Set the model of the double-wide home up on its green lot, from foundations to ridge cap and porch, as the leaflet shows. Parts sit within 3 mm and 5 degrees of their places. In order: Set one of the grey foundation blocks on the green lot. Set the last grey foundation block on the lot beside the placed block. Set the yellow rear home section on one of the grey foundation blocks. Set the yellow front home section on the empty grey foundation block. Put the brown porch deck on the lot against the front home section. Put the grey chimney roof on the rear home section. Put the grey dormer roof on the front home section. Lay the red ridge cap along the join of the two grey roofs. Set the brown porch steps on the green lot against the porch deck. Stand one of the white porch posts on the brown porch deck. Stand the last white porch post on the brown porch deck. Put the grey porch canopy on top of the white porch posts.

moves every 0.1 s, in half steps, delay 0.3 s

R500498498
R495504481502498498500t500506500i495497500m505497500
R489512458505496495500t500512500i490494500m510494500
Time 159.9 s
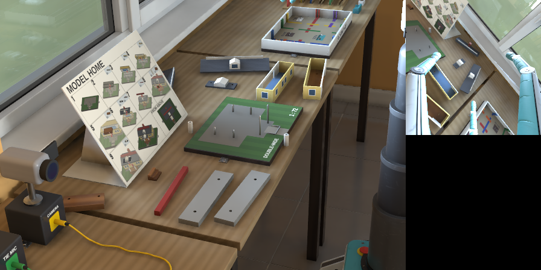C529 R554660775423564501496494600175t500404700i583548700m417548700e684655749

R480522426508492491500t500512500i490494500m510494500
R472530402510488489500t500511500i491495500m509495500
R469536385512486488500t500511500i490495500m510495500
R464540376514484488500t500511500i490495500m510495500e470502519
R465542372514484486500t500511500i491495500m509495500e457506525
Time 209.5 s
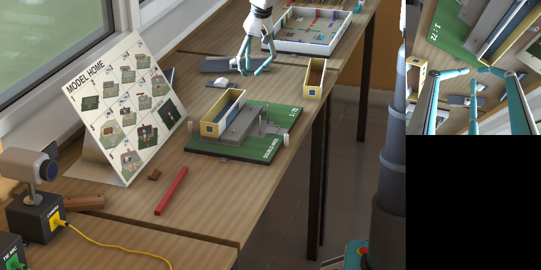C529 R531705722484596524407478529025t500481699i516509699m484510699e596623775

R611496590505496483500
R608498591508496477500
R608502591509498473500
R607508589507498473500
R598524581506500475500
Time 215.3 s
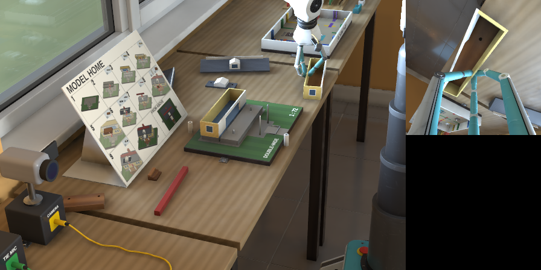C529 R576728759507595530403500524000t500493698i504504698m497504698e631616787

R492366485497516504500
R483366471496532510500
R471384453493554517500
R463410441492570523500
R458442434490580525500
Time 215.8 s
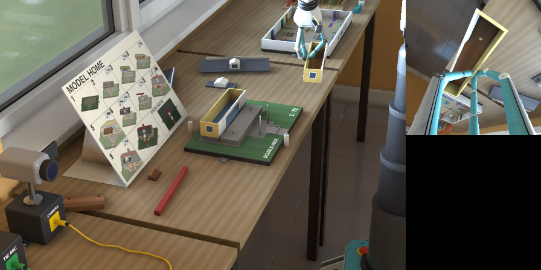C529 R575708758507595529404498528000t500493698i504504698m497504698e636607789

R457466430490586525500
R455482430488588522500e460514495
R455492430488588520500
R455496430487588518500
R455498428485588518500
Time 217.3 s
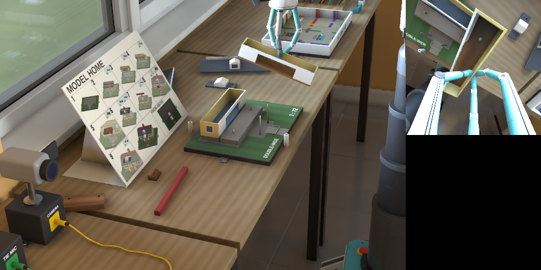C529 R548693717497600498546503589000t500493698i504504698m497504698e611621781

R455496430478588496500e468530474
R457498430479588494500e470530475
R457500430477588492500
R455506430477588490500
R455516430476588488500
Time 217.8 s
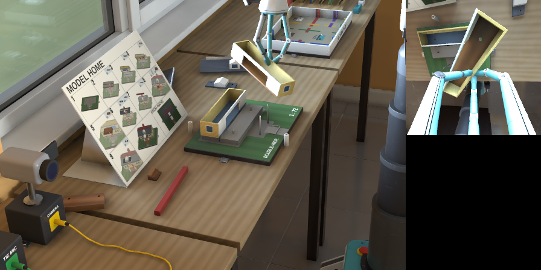C529 R539693702493599487589512544000t500493698i504504698m497504698e603628776

R457530430476584486500
R464554439478574488500
R470576450482560489500
R481584468489540494500
R491578482
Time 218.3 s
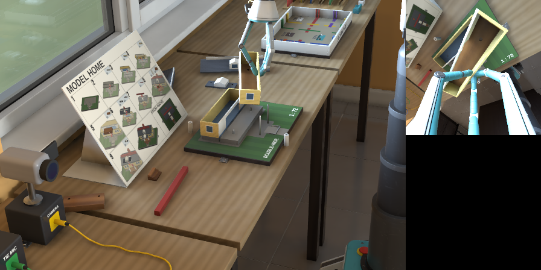C529 R529697688490596475598506483000t500493698i504504698m497504698e597638768

R499562492498508500500
R503546496
R502526498
hold
hold
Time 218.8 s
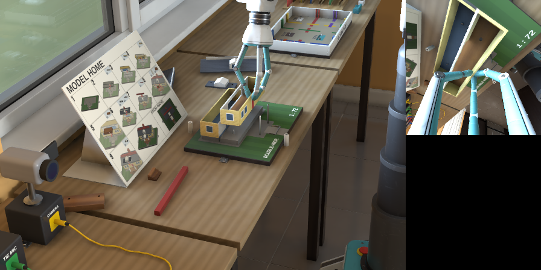C529 R526712683488595472592500461000t500493698i504504698m497504698e599645764

hold
hold
R501500496502500500500
R499502496
R499506496504500503500
R498508498
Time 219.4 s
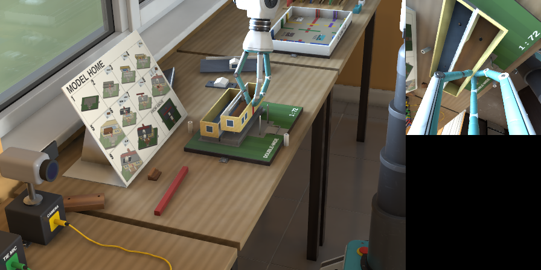C529 R526715683488595471592500461000t500493698i504504698m497504698e600646763

R498510498503500505500
R498510498
R498510498
R498510498
R500512498
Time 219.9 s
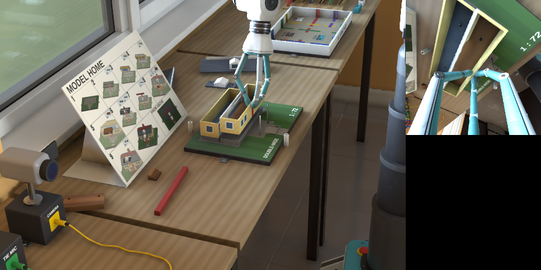C529 R525717683487595473592502461000t500493698i504504698m497504698e600647763

R502512498
R502512498
R502510498
R500510498
R501512496
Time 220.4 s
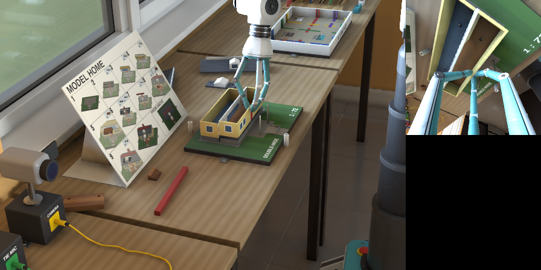C529 R525719683486595473592502461000t500493698i504504698m496504698e600647762

R501510496
hold
R502498498
hold
hold
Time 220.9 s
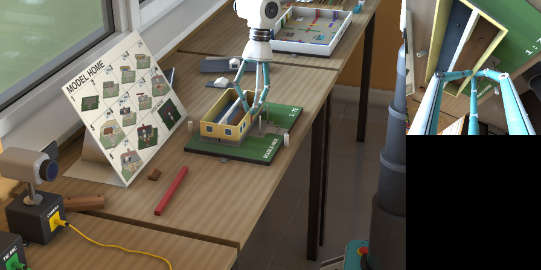C529 R525722683486595473592503461000t500493698i504504698m497504698e600648762

hold
hold
hold
Rt500493499i506502500m494501500
Rt500495498i510504501m490504501
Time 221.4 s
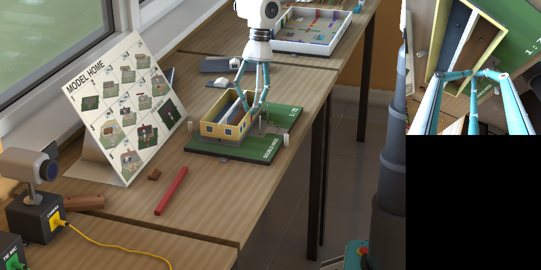C529 R525721683486595473592503461000t500493698i504504698m496504698e600648762

Rt500495498
Rt500492499i512505501m489505501
Rt500492502i507504501m492504501
Rt500494503i504502501m496502501
Rm499501500
Ri499500500
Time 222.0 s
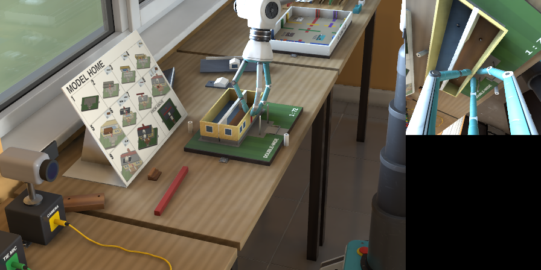C529 R525722683486595473592503461022t500484696i516509699m485509699e600648762

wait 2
R507478505504502503500
R515460517508502503500
R530448539515502507500
R545452558521502510500
R556460576524504512500
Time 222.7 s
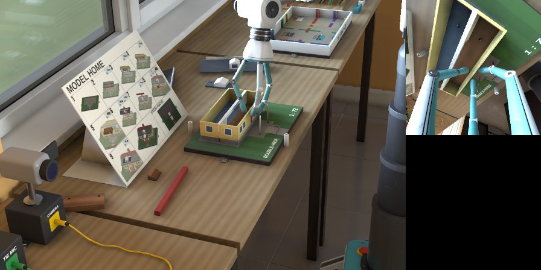C529 R526719684485596475592504461028t500480699i517510700m482510699e601647763

R561466583528504513500
R559472581528504513500
R554478574527504511500
R546482563521504510500
R538486551517502507500
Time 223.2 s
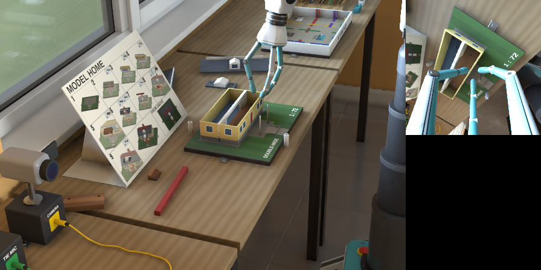C529 R535711700477597491590518461028t500480699i517510700m482510699e610639773

R530488538513502506500
R522490526512500504500
R514494514
hold
hold
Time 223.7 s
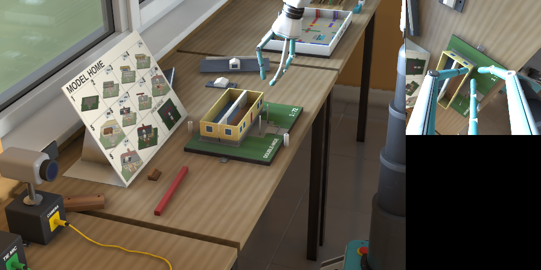C529 R542709711471596503588528462028t500480699i517510700m482510699e618634778

hold
hold
B501500502
B502501509
B504503518
B506504528
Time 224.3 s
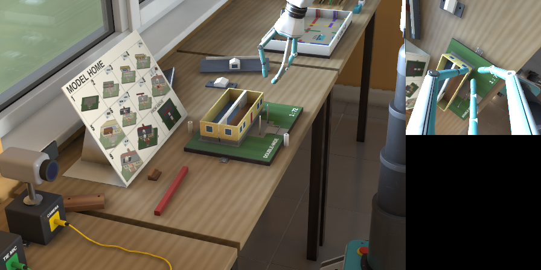C529 R543709712471596504588528462028t500480699i517510700m482510699e618633778

B509505538
B511507548
B513508556
B514509563
B516510569
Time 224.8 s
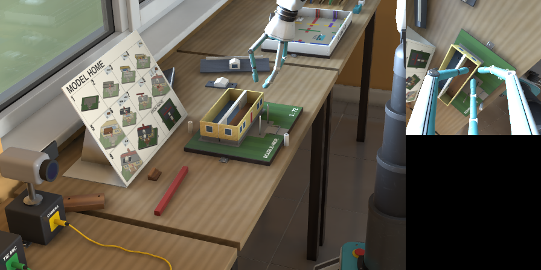C529 R532709701471596501592529472028t500480699i517510700m482510699e599634775

B517511575
B518511579
B518512583
B519513585
B519513586
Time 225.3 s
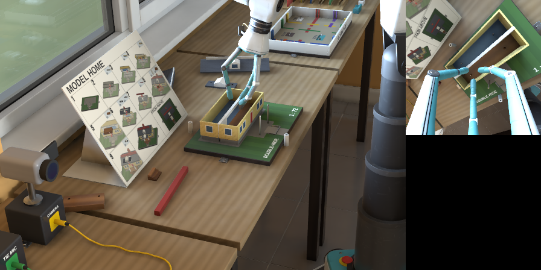C529 R511709672471596494596528496028t500480699i517510700m482510699e558634760

B519512585
B519512583
B519512580
B517511577
B516510572
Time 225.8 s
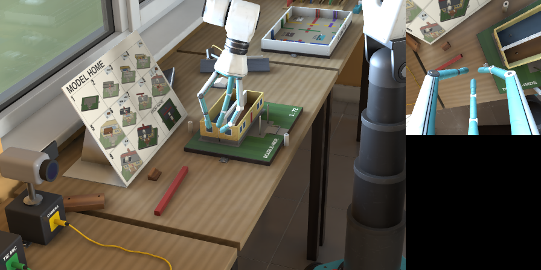C529 R498709631475596485593528525028t500480699i517510700m482510699e516634730

B514510565
B513509558
B511507550
B510505542
B508504532
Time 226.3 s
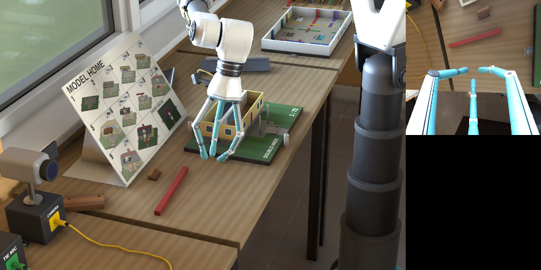C529 R496709596479596480583528547028t500480699i517510700m482510699e489634696

B505503522
B502502512
hold
hold
hold
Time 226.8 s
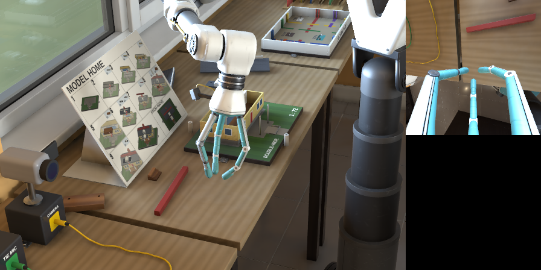C529 R498709581481596478578528556028t500480699i517510700m482510699e481633680

hold
hold
hold
R479488505496516499500t500494500i505503500m495503500
R454476510492534499500t500488500i510506500m490506500
R422464517488554498500t500484500i514508500m486508500
